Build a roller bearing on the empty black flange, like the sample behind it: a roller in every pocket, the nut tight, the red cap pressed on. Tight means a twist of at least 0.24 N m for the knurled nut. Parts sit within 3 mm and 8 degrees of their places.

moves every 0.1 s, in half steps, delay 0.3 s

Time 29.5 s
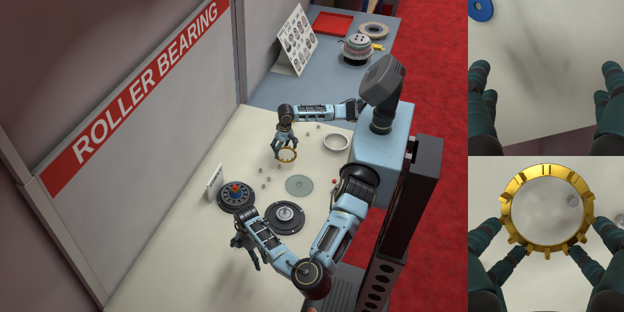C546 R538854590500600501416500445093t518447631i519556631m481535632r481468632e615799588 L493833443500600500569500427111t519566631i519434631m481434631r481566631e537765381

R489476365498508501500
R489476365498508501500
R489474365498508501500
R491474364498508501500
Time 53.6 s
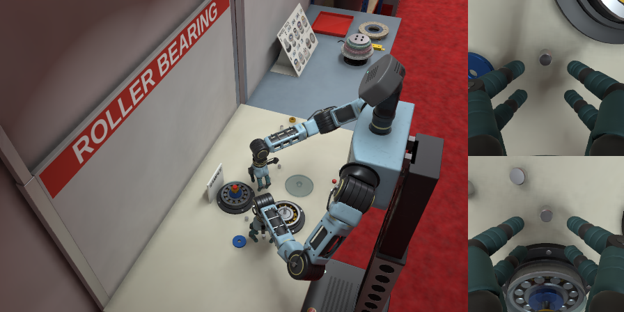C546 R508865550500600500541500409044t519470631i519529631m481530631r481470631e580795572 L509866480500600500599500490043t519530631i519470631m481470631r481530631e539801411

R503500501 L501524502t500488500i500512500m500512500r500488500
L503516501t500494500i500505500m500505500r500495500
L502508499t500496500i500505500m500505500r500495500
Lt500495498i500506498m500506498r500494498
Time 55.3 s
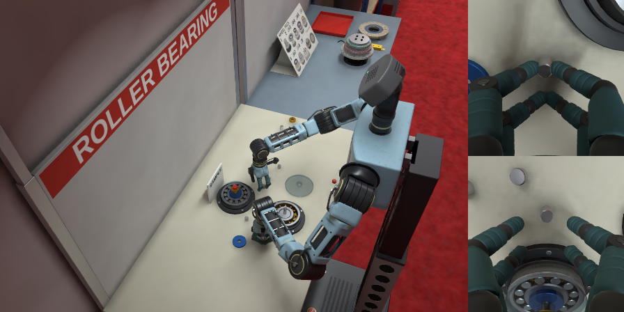C546 R508865550500600500541500409044t519470631i519529631m481530631r481470631e580795572 L509870481500600501600500491010t519512630i519486630m481494628r481506628e540802411

L573446531499458498500t500491497i500514495m500505498r500495498
L597462543499454498500t500492497m500504498r500496498
L609478549497454499500i500513495e539532533
L612488551498454501500t500493497i500513495m500503498r500497498
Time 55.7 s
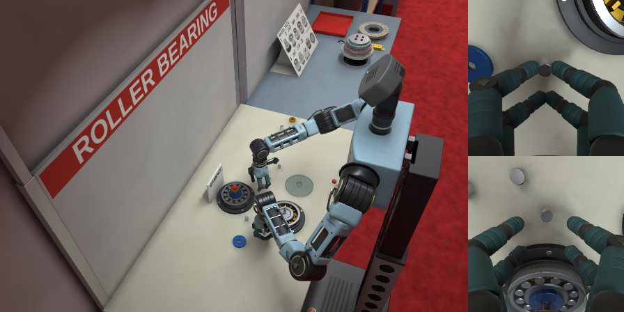C546 R508865550500600500541500409044t519470631i519529631m481530631r481470631e580795572 L511862482500600501600500505010t519512631i519485630m481494628r481506628e541802411

L603496546500454500500t500494498i500512496m500502499r500498499
L589500540500454500500i500511496
L570508530500458500500t500493498i500512495m500503499r500497499
L550516520500466500500
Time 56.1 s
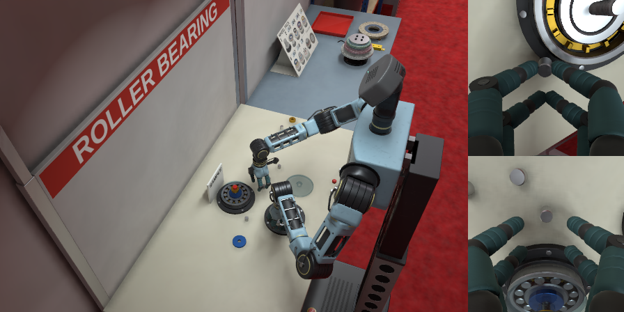C546 R508865550500600500541500409044t519470631i519529631m481530631r481470631e580795572 L528857489500600500595500531010t519512631i519485631m481494628r481506628e548807415

L529518511502476499500
R502498499 L515512504t500494497i500511496m500502499r500498499
Lt500494498i500509497m500501500r500499500
Lt500495498i500508497m500499500r500501500
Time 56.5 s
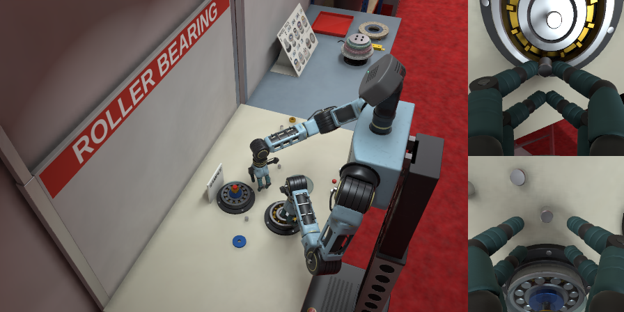C546 R508865550500600500541500409044t519470631i519529631m481530631r481470631e580795572 L541858495500600500584500554011t519512631i519485631m481493628r481507628e556811420

Li500509497m500501500r500499500
Lm500501500
R502502499t500506500i500494500m500494500r500506500 Lt500494498i500510496m500502499r500498499
R502514499t500512500i500488500m500488500r500512500 L501502502
R502528499t500513500i500488500m500488500r500512500 L500508504
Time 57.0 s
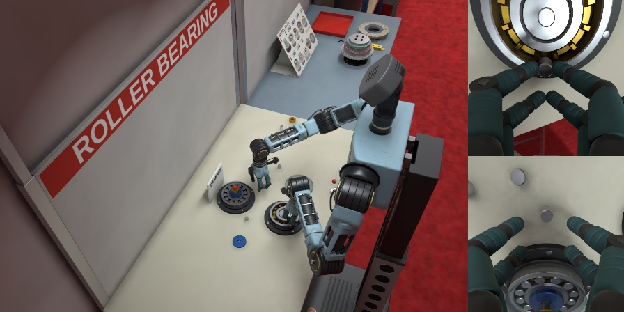C546 R508865550500600500541500409044t519470631i519529631m481530631r481470631e580795572 L542860496500600501581500558011t519513631i519485631m481493628r481507629e558812421

R504530498t500512500i500488500m500488500r500513500 L500512504t500495498i500509497m500500499r500500499
R504524498t500505498i500493498m500493498r500508498 L501514502
R502516499t500515493i500478490m500478490r500523490 L502514499t500494498m500501500r500499500
Rt500505499i500493498m500493498r500507498 L502512499t500492497i500513495m500505499r500495499
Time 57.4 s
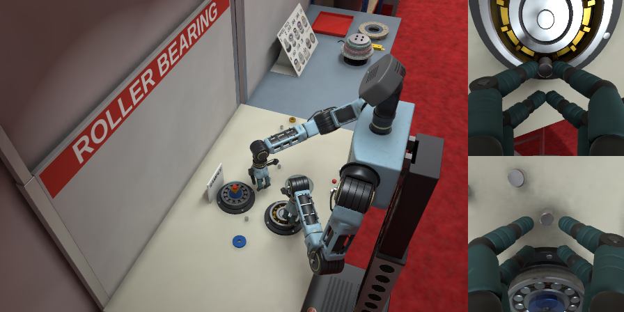C546 R508868550500600500541500409022t519481631i519519631m481519631r481480631e580795571 L542861496500600501581500558011t519513631i519485631m481493628r481507628e558812421

R502504499t500513496i500481492m500483493r500517493 Lt500490496i500515493m500507497r500493497
Rt500523489i500467481m500475484r500525484 Lt500491496m500506497r500494497
Rt500526485i500463475m500471479r500529479 Lt500492497i500513495m500504498r500496498
Rt500522488i500467479m500476483r500524483 Lt500493498i500512496m500502499r500498499
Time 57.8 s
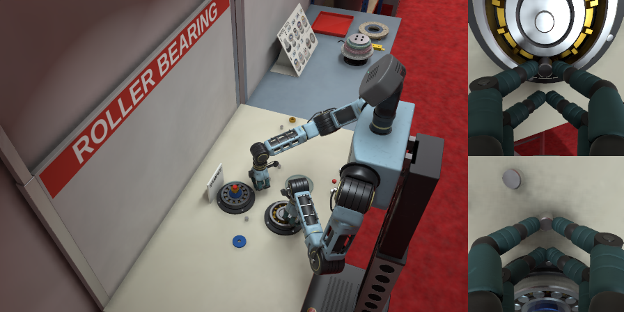C546 R508871550500600500540500409011t519487630i519514630m481507628r481493628e580795570 L542863496500600501581500558011t519512631i519485631m481493628r481507628e558812421

Rt500519491i500470483m500479487r500521487 L502500499m500503499r500497499
Rt500517492i500472485m500481489r500519489 Lt500493497i500512495
Ri500474486m500483490r500517489 Lt500493497i500511495m500502499r500498499
Rt500516493i500475487m500484491r500516490 Lt500495498i500508497m500501499r500499499
